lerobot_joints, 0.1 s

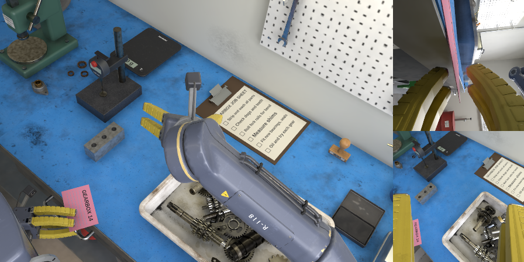R joints 86 46 -49 142 -130 97 31, 455 -95 399, 52 58 -62, 64 -75 -16, 110. L joints -7 53 -73 131 -90 -41 31, 250 79 1, 70 -71 0, 0 0 100, 23. Camera 30 -451 1063, 50 37 -78, 66 -75 7
{"right_j1.pos": 85.7, "right_j2.pos": 45.7, "right_j3.pos": -49.3, "right_j4.pos": 142.5, "right_j5.pos": -129.7, "right_j6.pos": 97.1, "right_j7.pos": 30.8, "right_grip.pos": 100, "left_j1.pos": -6.8, "left_j2.pos": 52.6, "left_j3.pos": -73.3, "left_j4.pos": 131.2, "left_j5.pos": -90.0, "left_j6.pos": -40.6, "left_j7.pos": 31.0, "left_grip.pos": 21}

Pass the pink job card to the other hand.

{"right_j1.pos": 85.7, "right_j2.pos": 45.7, "right_j3.pos": -49.3, "right_j4.pos": 142.5, "right_j5.pos": -129.7, "right_j6.pos": 97.1, "right_j7.pos": 30.8, "right_grip.pos": 100, "left_j1.pos": -6.8, "left_j2.pos": 52.6, "left_j3.pos": -73.3, "left_j4.pos": 131.2, "left_j5.pos": -90.0, "left_j6.pos": -40.5, "left_j7.pos": 30.9, "left_grip.pos": 0}
